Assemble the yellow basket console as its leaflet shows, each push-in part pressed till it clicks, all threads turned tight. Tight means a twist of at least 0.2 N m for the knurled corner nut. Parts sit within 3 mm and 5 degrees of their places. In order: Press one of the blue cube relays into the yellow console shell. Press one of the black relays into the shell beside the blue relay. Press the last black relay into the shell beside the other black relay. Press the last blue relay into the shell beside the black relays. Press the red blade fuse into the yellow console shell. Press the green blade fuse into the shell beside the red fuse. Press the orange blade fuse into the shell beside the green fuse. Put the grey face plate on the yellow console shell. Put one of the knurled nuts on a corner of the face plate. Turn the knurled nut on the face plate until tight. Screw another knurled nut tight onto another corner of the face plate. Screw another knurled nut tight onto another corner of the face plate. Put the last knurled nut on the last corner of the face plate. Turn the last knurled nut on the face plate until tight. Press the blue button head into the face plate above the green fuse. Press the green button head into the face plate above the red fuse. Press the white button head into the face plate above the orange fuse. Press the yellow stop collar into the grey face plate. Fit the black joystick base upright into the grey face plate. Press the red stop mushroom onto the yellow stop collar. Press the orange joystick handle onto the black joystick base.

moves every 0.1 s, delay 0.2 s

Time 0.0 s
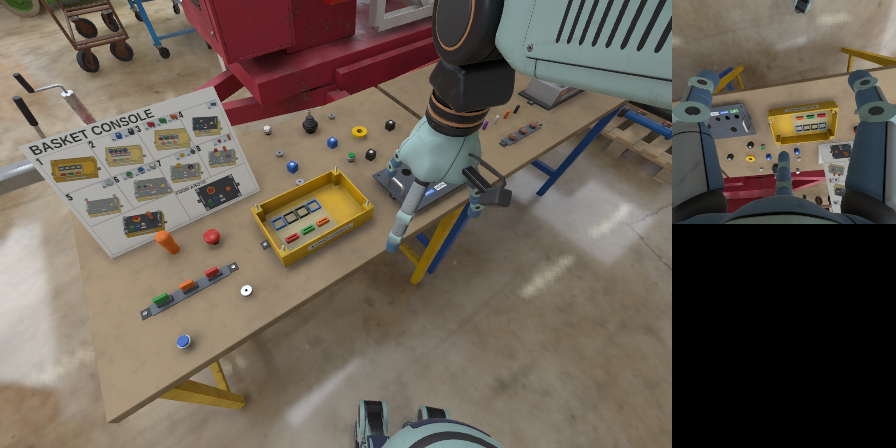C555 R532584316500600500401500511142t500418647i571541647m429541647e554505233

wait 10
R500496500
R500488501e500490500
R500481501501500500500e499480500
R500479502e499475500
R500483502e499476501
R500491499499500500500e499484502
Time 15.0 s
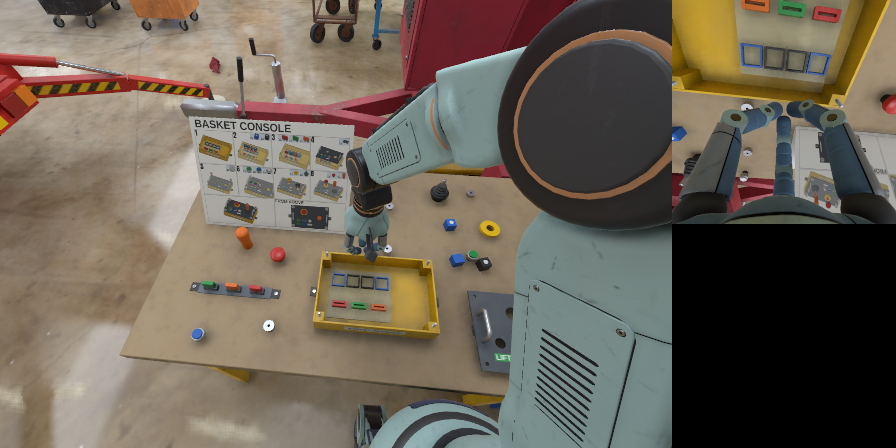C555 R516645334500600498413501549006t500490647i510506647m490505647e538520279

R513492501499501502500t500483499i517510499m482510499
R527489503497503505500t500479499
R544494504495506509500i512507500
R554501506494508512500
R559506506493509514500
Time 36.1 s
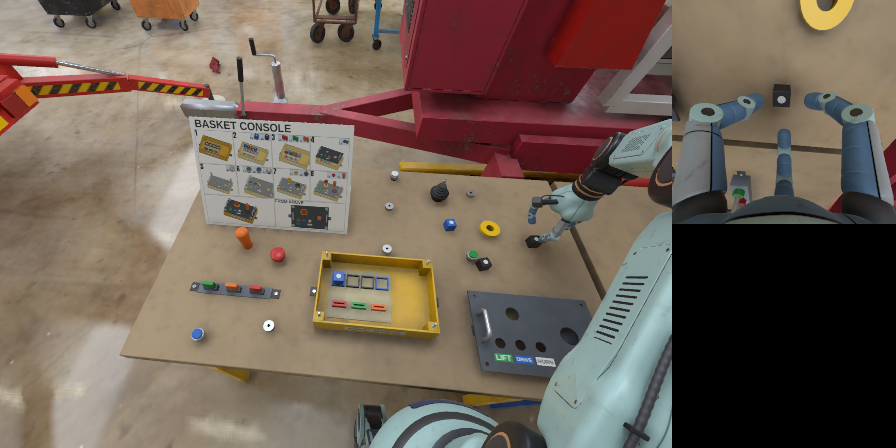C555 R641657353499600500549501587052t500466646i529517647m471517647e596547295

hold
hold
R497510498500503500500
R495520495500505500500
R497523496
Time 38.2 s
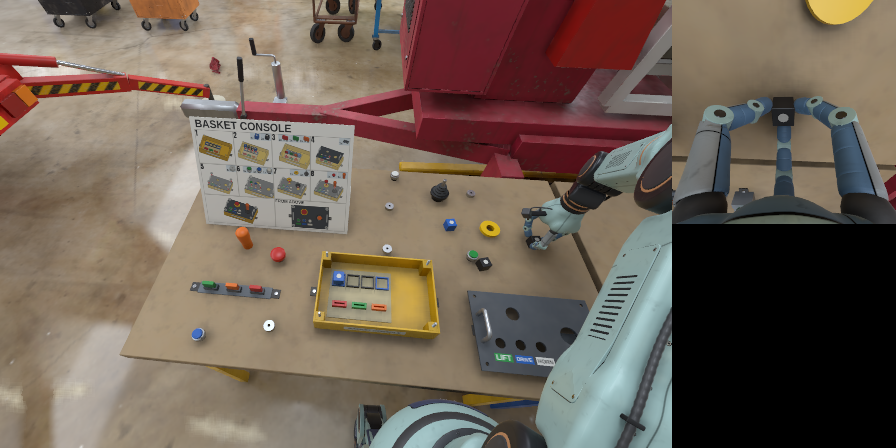C555 R640667352500600500553500585028t500476647i518511647m481511647e598552297

Rt500524488i471483481m527485482
Rm525486483
Ri474483482
hold
hold
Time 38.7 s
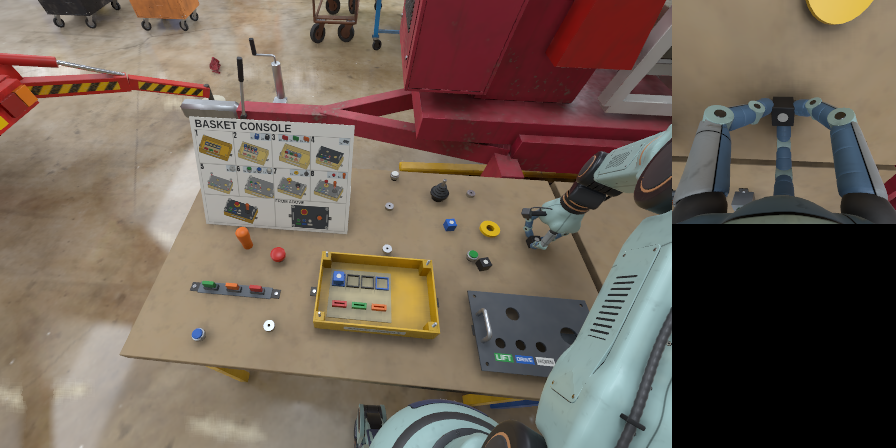C555 R640667352500600500553500585023t500478646i516510646m484509645e598552297

R498484500m524487484
R493468499
R477463495500501500500
R462468491
R452474488t500523488i473481480m526486482
R446480487500501501500t500526486i470479476m529484479
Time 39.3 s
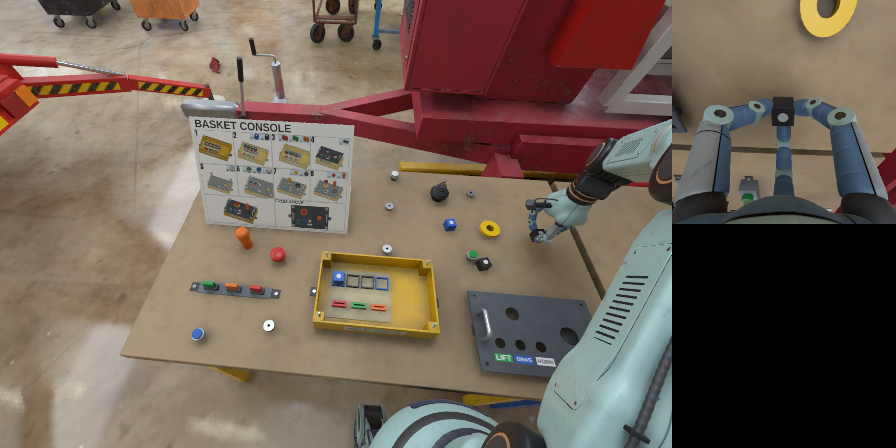C555 R635656351500600500554500584023t500478646i516510646m484509645e593544294

R443484487t500528484i467477473m532482476
R442487487t500530483i466477471m533482474
R442490487499501502500
R442492486m532482475
R442494486
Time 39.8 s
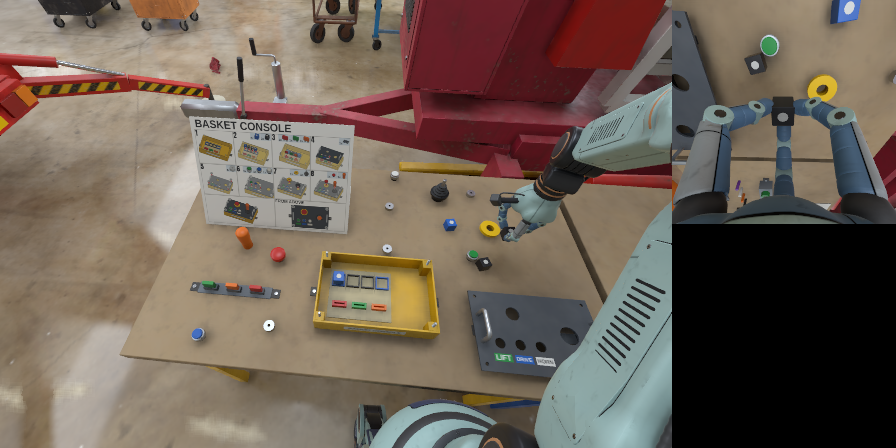C555 R606646345500600501555499584022t500478646i516510646m485509645e576527285

R441495486
R442497487500501501500
R441498486
R441500486499501502500
R441501487
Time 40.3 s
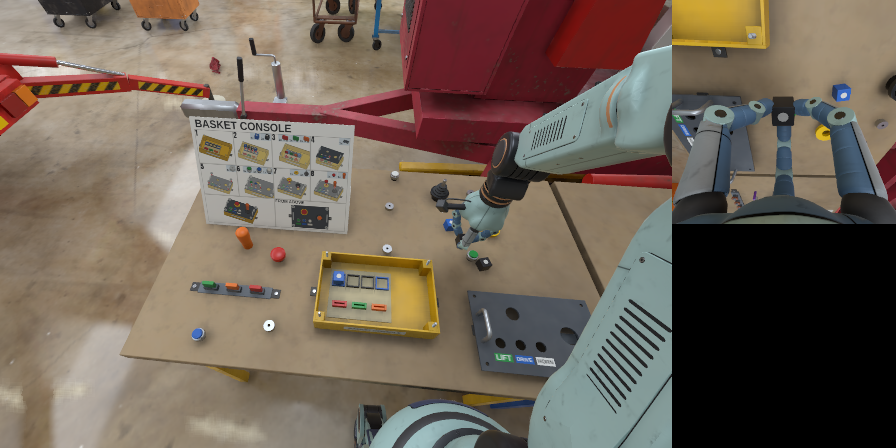C555 R574642338499600500556500583022t500479646i516510646m485509645e561518278

R442503487500501502500
R442505487
R443507487t500530482i466476470
R442510487
R443516487500501502500
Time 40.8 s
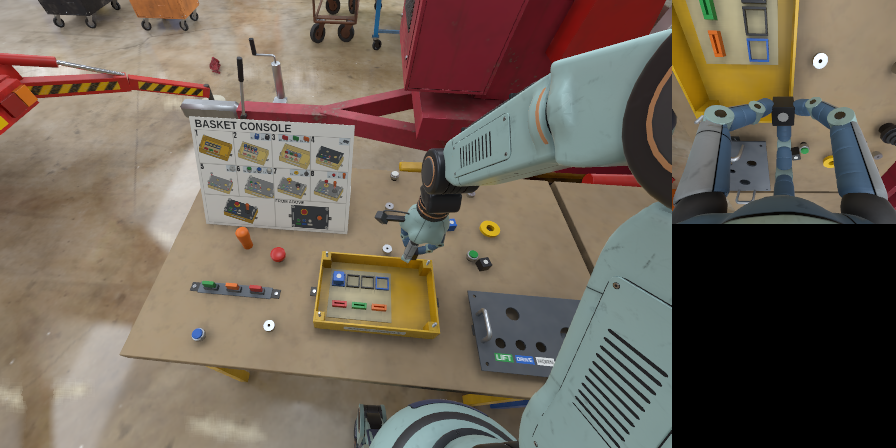C555 R542643330498600500557501582022t500479646i516510646m485509645e549515274

R449520488
R463524492
R478524496
R490516498
R497505499500501501500
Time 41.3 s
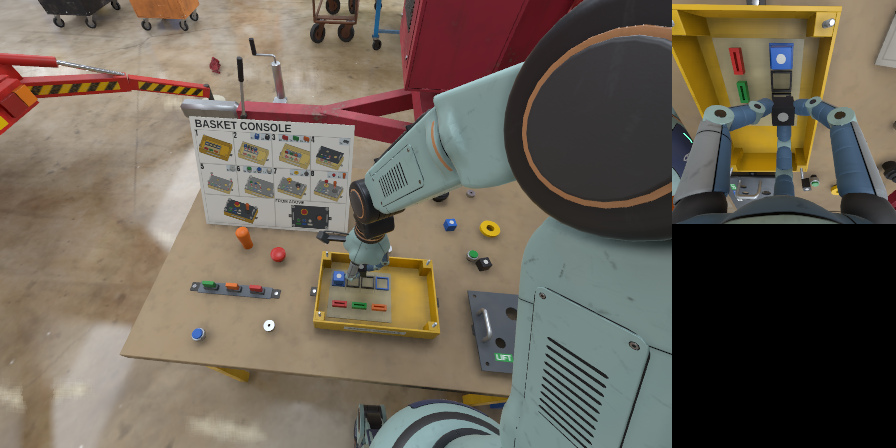C555 R514652324497600500558501582022t500478646i516510646m485509645e537519278

Rt500528484i468477473m529483478
Rt500522489i475480481m522487486
R500501501i475480482
R501505501500500501500
R501509501501501501500
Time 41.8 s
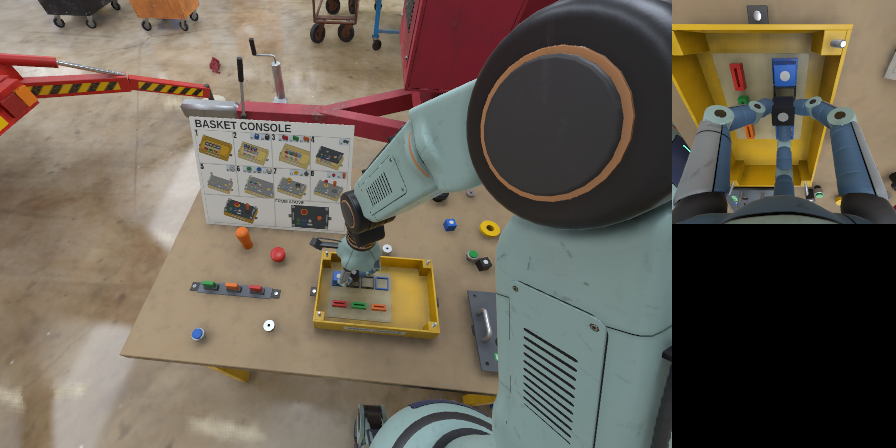C555 R511657324496600500559502581023t500478646i516510646m485509645e535521281

R501511501
R500511500
R500511500
R500509500
R500506500
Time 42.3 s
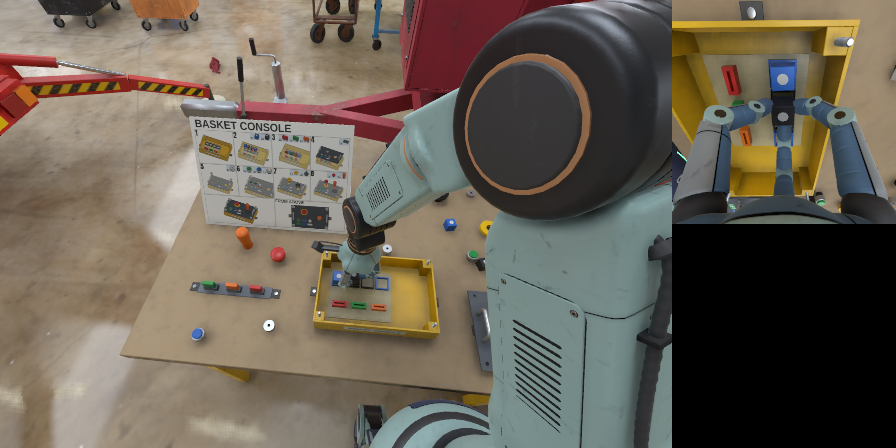C555 R512661324495600501559502581023t500478646i517509646m485509645e534524284

Rt501524487i473479479m523486485
Rt501527485i470477475m526484482
Rt501529482i467476471m529483478
R500502500t501531481i465475469m530482476
R500505500m530482477
R500508500
R500510500
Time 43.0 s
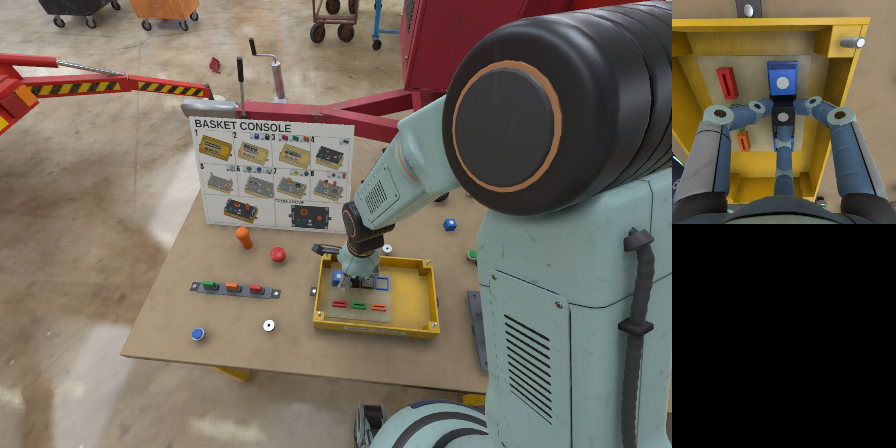C555 R512664324495600501559502581022t500479645i517509646m485509645e533525285

R500510500t501530482m529482478
R500508500
Rt500529483i464479470m532481474
hold
hold
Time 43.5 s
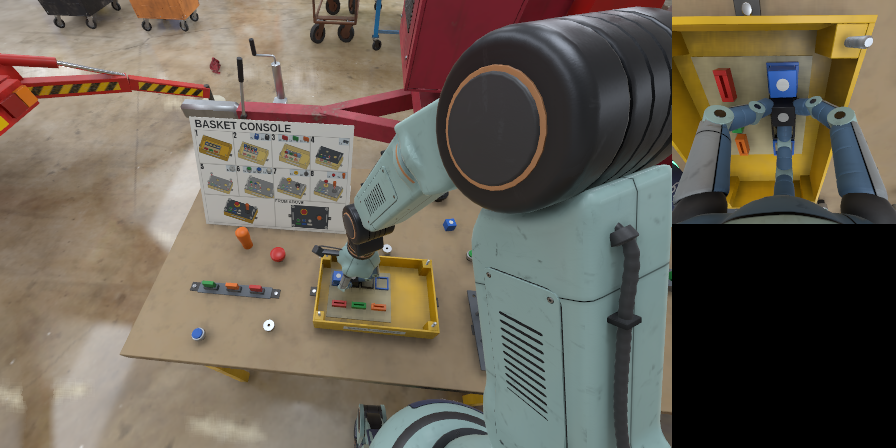C555 R511665325495600502559502581022t500479645i516509646m486509644e532526287

R500504500t500515493i480488488m518489489
R500500500500500500500t500499500i500499500m501500500
Rt500498500i502501500m498501500
Rt500497500i502501500m498501500
hold
hold
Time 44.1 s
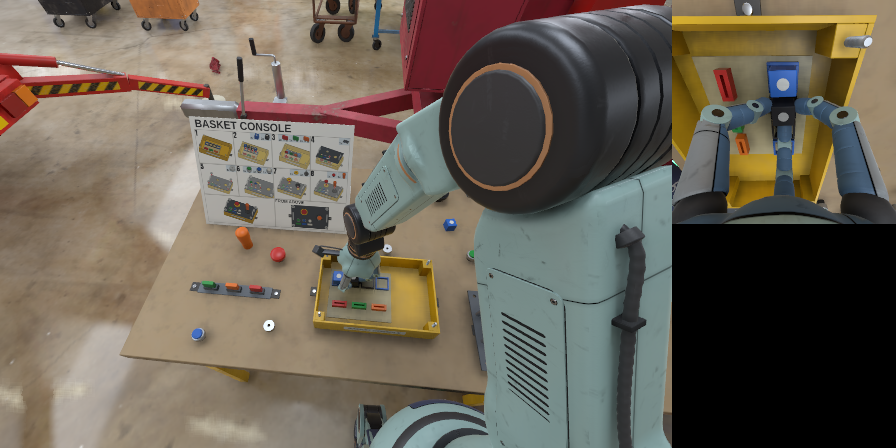C555 R512665324495600502559502581027t500476645i519511646m484510645e533526286

R500500500
hold
R500497500t500494500i507504500m493504500
R501482500t500491501i510505500m489506501
R504467501500498500500t500493501
R516464502500488500500m493503501
R531469505500477499500m496502501
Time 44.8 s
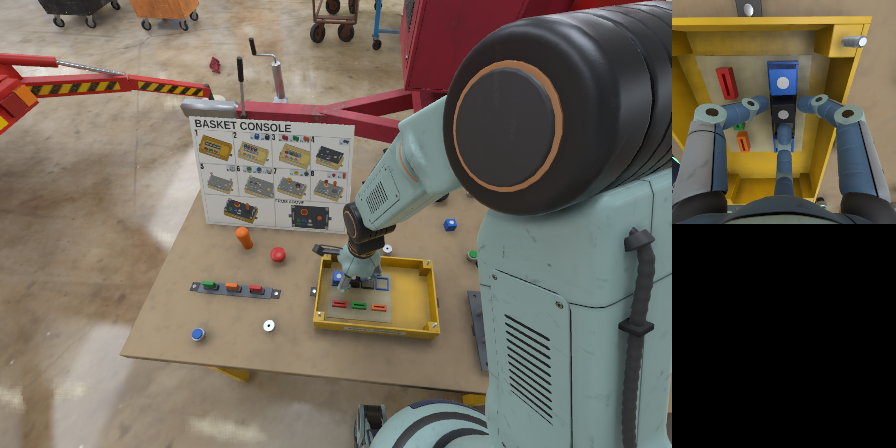C555 R512662324495600502559502581040t500470646i524514646m478513645e534524284

R544478507499470499500
R552487508499466499500
R556493509500464498500
R556497509501465498500
R556500509501465498500
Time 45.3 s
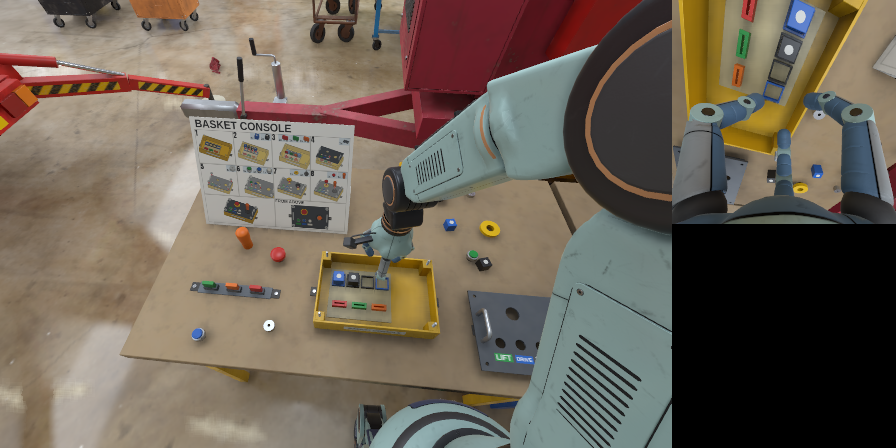C555 R530647326495600499519502598051t500467646i529517646m471517646e545516275

R557503508500465498500
R557506508500465498500
R557507509501464498500
R556508508501465498500
R557511508501465498500
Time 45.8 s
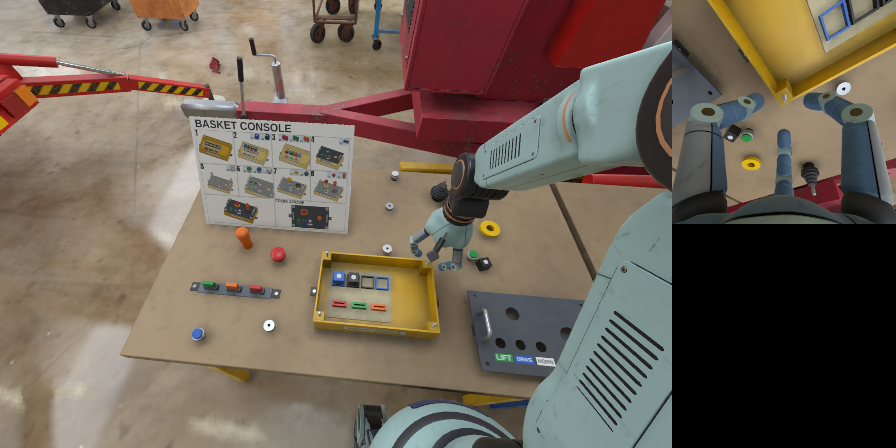C555 R562647331497600498454500589051t500467646i529517646m471517646e557518277

R555513508501465499500
R553515508501466499500
R543516506501474499500
R529516504501483499500
R515510502
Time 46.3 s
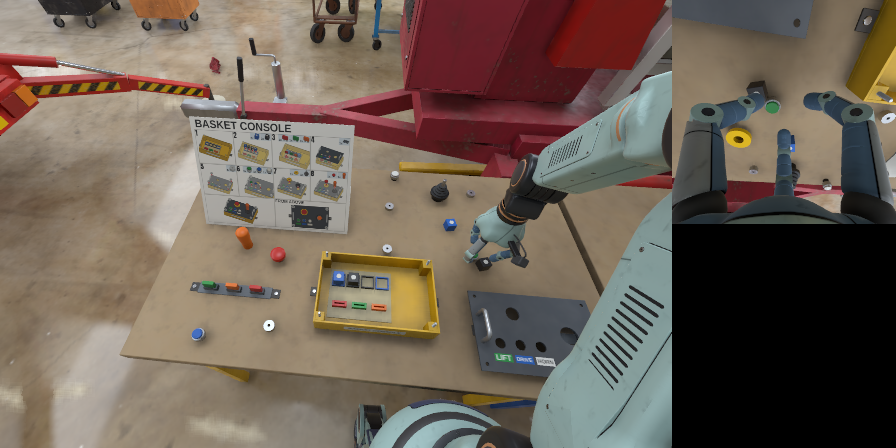C555 R592653335499600499409499542051t500467646i529517646m471517646e571524284

R505503501501498499500
hold
R500501500500500499500
hold
hold
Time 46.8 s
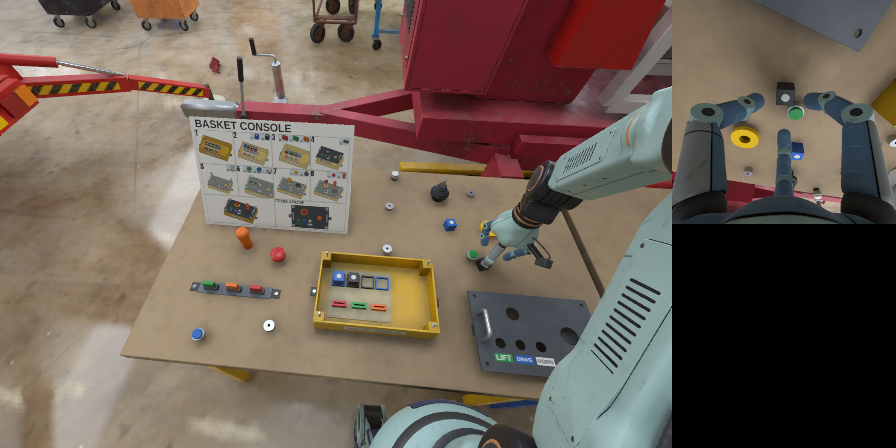C555 R600657336500600500404499527051t500467646i529517646m471517646e576527286

R499505498500504500500
R499512497500507500500
R499517498500506500500
R500518499500503500500
R500515500
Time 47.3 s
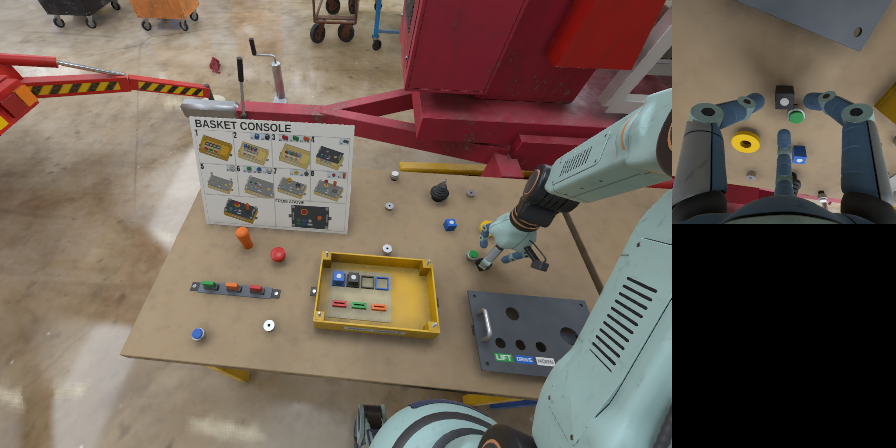C555 R600660335500600500405500532051t500467646i529517646m471517646e576529288

R500512500
R500507500
hold
hold
Rt500504500i496498500m504498500
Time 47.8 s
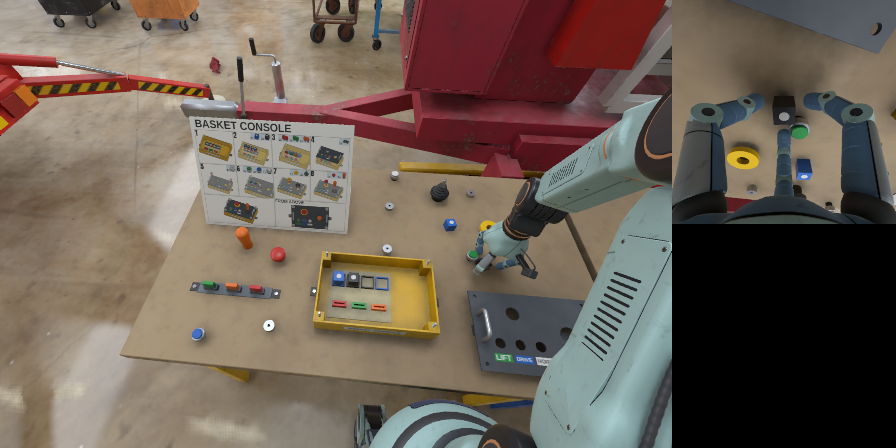C555 R600667335500600500406500535051t500467646i529517646m471517646e578533292

hold
Rt500504500i496498500m504498500
Rt500504500i496498500m504498500
Rt500504500i496498500m504498500
Rt500504500i496498500m504497500
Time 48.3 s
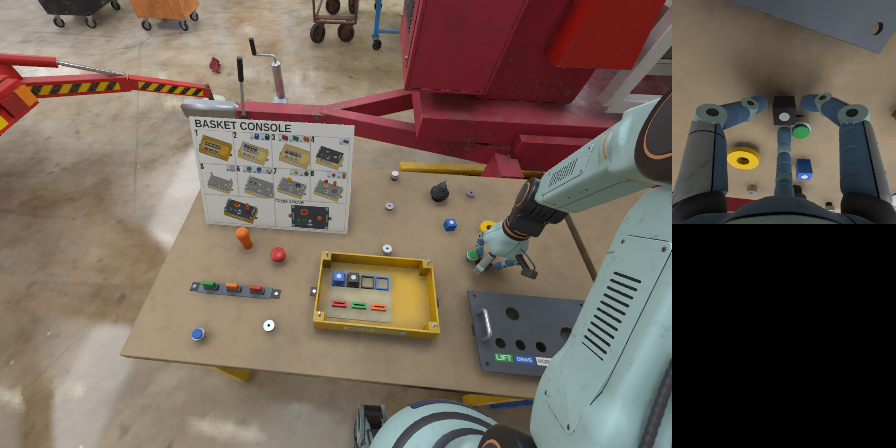C555 R600667335500600500406500535043t500471646i525515646m474515647e578533292

Rt500504500i496498500m504497500
Rt500504500i496498500m504497500
Rt500504500i496497500m504498500
Rt500504500i496497500m504498500
Rt500499500i501500500m504498500
